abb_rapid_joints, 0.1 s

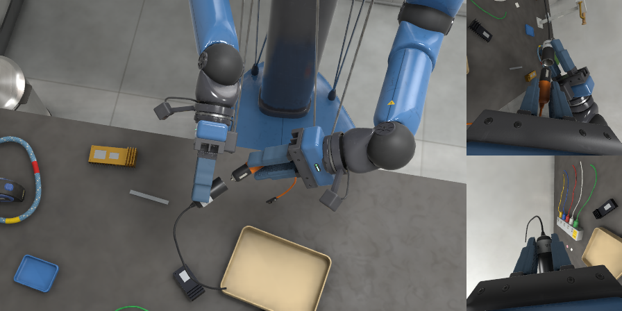R joints -14 -23 124 150 37 113, 494 -179 286, 93 -7 -36, -36 -12 -92, 27. L joints -16 2 108 -122 82 3, 440 -84 303, 7 -89 -45, -39 -43 81, 22. Torso joints 845. Base. Camera 789 -101 1240, -36 -3 -93, -9 100 0
T_ROB_R: MoveAbsJ [-14.2,-22.7,123.9,150.2,36.9,112.8], vmax, fine, tool0;
T_ROB_R: g_MoveTo 26.6;
T_ROB_L: MoveAbsJ [-16.2,1.9,108.4,-122.1,82.1,2.5], vmax, fine, tool0;
T_ROB_L: g_MoveTo 21.5;
Set_torso [845.0];
Set_base [0.0,0.0,0.0];

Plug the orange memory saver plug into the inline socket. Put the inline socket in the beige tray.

T_ROB_R: g_MoveTo 0.0;
T_ROB_L: g_MoveTo 0.2;
